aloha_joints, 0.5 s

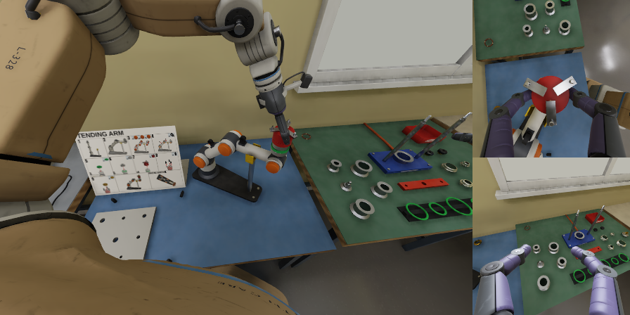R joints 140 64 -125 120 -45 -19 -139, 530 -342 446, 85 15 -51, 17 -99 0, 66, tips 0 -42 146, 0 41 147. L joints 123 14 -109 83 -56 29 -165, 475 53 381, 17 -38 -91, -90 -43 1, 50, tips 0 33 146, 0 -34 146. Torso joints 546. Base. Head 24 47. Camera 93 29 663, 62 28 -73, 41 -91 0
[2.142, 0.250, -1.902, 1.455, -0.969, 0.500, -2.874, 0.40, 0.000, 0.033, 0.146, 0.000, -0.034, 0.146, 2.442, 1.124, -2.186, 2.098, -0.788, -0.324, -2.424, 0.53, 0.000, -0.042, 0.146, 0.000, 0.041, 0.147, 0.546, 0.000, 0.000, 0.000, 0.420, 0.819]

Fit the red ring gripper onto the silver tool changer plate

[2.146, 0.251, -1.900, 1.455, -0.973, 0.505, -2.874, 0.48, 0.000, 0.039, 0.146, 0.000, -0.040, 0.147, 2.443, 1.127, -2.186, 2.100, -0.789, -0.324, -2.425, 0.53, 0.000, -0.042, 0.146, 0.000, 0.041, 0.147, 0.546, 0.000, 0.000, 0.000, 0.421, 0.819]
